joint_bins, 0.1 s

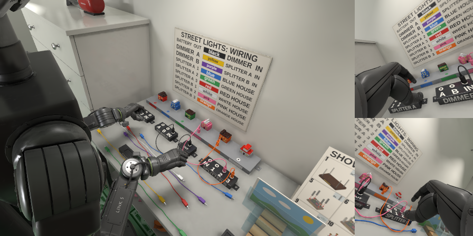R joints -15 15 -44 123 -72 -59 75, 409 -77 129, 70 -7 -71, 69 -18 70, 14, tips 13 21 105, 13 58 106, 6 37 63, -9 33 55, -18 33 49. L joints -30 13 -3 131 -34 -38 62, 417 259 117, 62 0 -79, -71 -44 -55, 15, tips 13 -20 104, 13 -59 105, 5 -36 62, -8 -33 56, -18 -33 50. Torso joints 751. Base. Camera 101 -437 701, 48 63 -62, 82 -57 5

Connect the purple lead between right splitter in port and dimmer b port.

130 125 130 129 131 121 111 44 128 128 128 128 128 128 128 128 128 128 128 128 128 128 128 125 130 125 131 116 119 125 47 128 128 128 128 128 128 128 128 128 128 128 128 128 128 128 128 128 128 128
